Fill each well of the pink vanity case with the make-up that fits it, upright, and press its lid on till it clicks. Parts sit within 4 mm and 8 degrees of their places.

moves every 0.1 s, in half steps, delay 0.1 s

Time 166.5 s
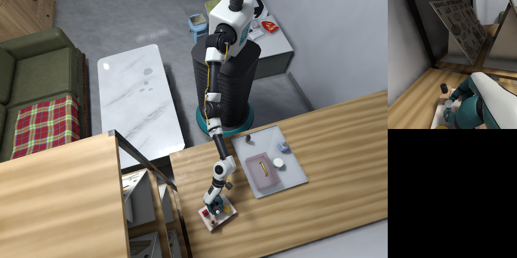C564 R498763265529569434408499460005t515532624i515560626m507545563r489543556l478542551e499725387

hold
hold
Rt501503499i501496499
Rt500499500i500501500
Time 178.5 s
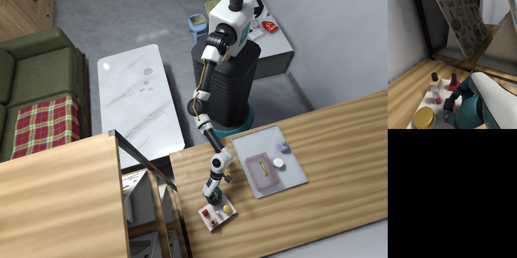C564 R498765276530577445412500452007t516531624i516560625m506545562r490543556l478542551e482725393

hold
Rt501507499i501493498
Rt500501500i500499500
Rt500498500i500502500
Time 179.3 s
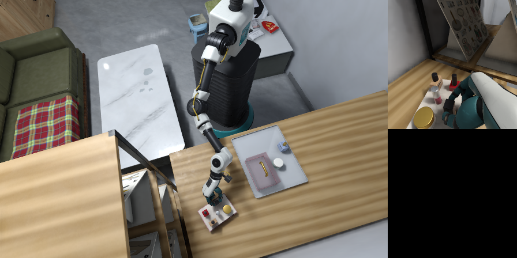C564 R498764276531578445413500451018t516524624i516569626m506545564r490542557l478541552e481724393

R500442504r500499504l501498504
R500424502t500504500i500496499m500499509r500498508l501499506
R500418504t501508499i501491498m500499504r500499504l501499504
R500424504t500501500i500498500m500499504r500499504l500500504
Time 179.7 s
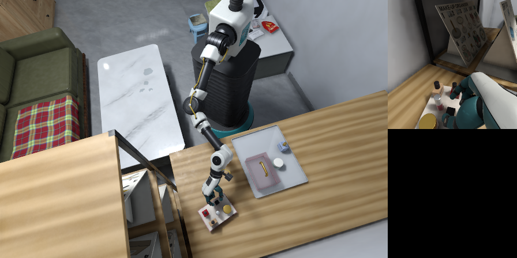C564 R498752276531577445412500452014t515526624i516567625m506544572r490540564l479539558e475717391

R498440504t500505499i500495499m500500501r500500501l500500501
R498462504t499497501i499503501m500500502r500500501l500500501
R500480502
R500490502
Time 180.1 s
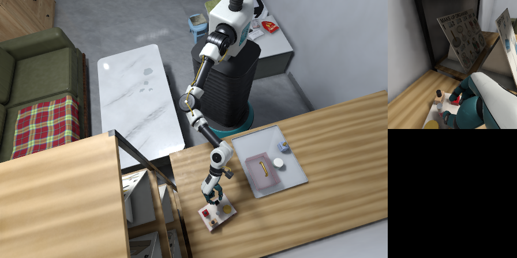C564 R498743276531578445412500452014t515526624i515568625m506543574r490540566l478539559e472710389

hold
hold
Ri500501500
Rt500493501i500509501m499500506
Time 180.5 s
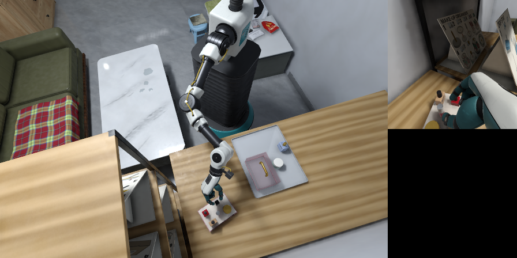C564 R498743276531578445412500452015t515525625i515568625m506543574r490540566l478539559e472710389

Rt500481502i502517502m498510530
Rt501473501i505524502m497538547
Rt501472498i506523499m500559542
Rt501481497i506518498m502553522
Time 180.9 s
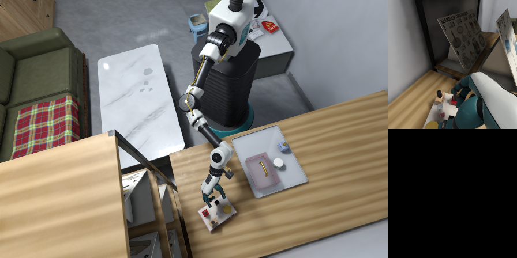C564 R498743276531578445412500452069t515500626i519594628m504575621r490540566l478539559e472710389

Rt500488497i504512497m503526505
Ri503510497m501511499
hold
Rm500504499
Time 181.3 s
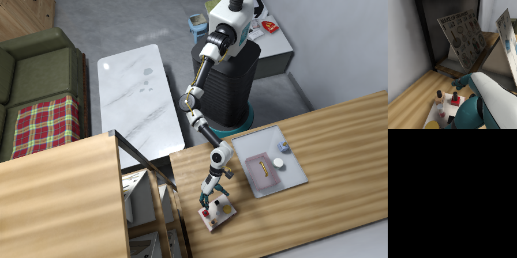C564 R498743276531578445412500452096t515488623i523604625m506605625r490540566l478539559e472710389

R505496508t500509501i500491500m500491500
R517494515500502504500t500511501i500489500m500488500
R534494525499504508500t500515501i500489500m500488500
R555496536501506510500t500512500i500489500m500488500
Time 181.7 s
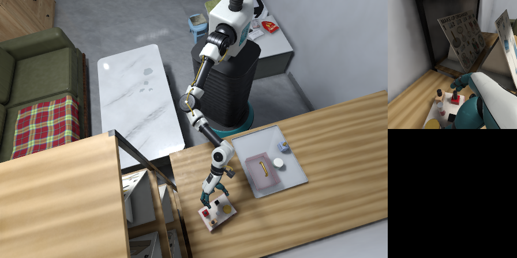C564 R501743278528578444412498453080t515499624i523593625m506595625r490540566l478539559e473713390

R577498548503508514500t500512500i500487500m500488500
R596496559505510518500t500513500i500488500m500488500
R611494567506512521500t500512500i500489500m500488500
R617494571506514523500t500511500i500488500m500488500
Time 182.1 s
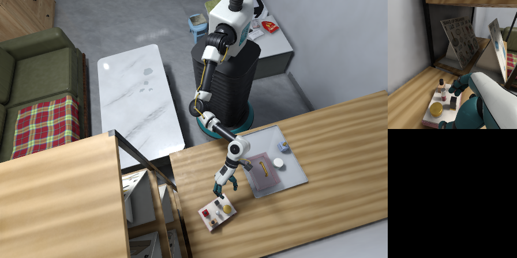C564 R517743288516582445410489458050t515514625i524579625m506581625r490540566l479539559e491728391

R619496571506514523500t500509500i500489500m500488500
R617498571506514523500t500508500i500495500m500495500
R615498569506514523500t500503500i500497500m500496500
R615496571508514523500t499500500i500499500m500499500
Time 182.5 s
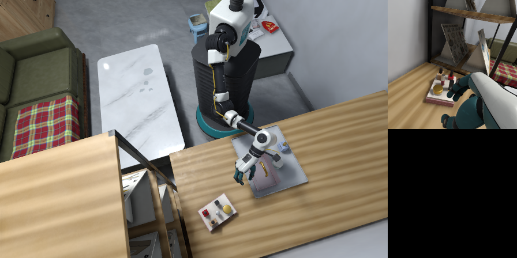C564 R542743303496586449409476467031t515524625i524569626m506570625r490540566l479539559e521737397

R607496566508514521500t500503499i500497499m500496499
R594496557507512519500t500502500i500499500m500499500
R573496546505510514500t500505499i500498499m500498499
R552496532503508510500t500500501i500501500m500501500
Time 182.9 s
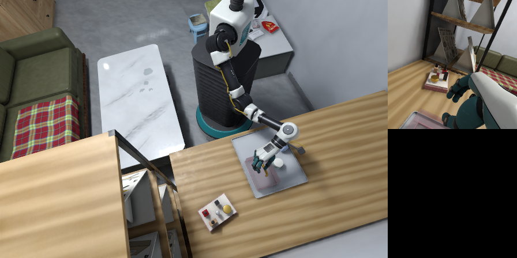C564 R559743313481587454410467473025t515527624i523567625m506568625r490540566l479539559e543735403

R531496520t500499500i500501500
R513498511
R504498506500500500500
hold
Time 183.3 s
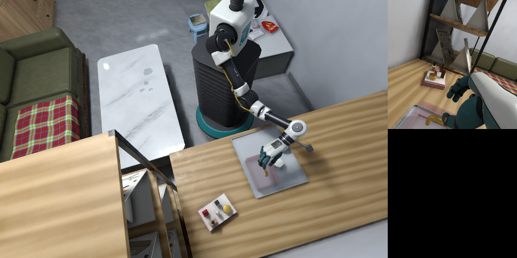C564 R562743315480587455410465474028t515525624i524568625m506569625r490540566l479539559e547733404

hold
R500508504
R501522508
R501536510
